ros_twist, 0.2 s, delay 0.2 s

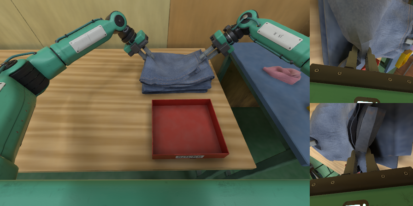R 718 -243 938, 0 64 -77, 0 -77 -64, 18. L 720 22 938, 0 -64 -77, 1 -77 64, 17. Base. Head 0 52. Camera 133 -1 1334, 61 0 -79, 0 -100 0

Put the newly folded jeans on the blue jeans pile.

right_twist: {linear: {x: 0.003, y: -0.017, z: -0.084}, angular: {x: -0.13, y: -0.01, z: 0.00}}
right_gripper: {position: 0.009}
left_twist: {linear: {x: -0.002, y: 0.016, z: -0.089}, angular: {x: 0.15, y: -0.02, z: 0.01}}
left_gripper: {position: 0.010}
cmd_vel: {linear: {x: 0.000, y: 0.000}, angular: {z: 0.00}}
head: {pan: 0.00, tilt: 0.00}
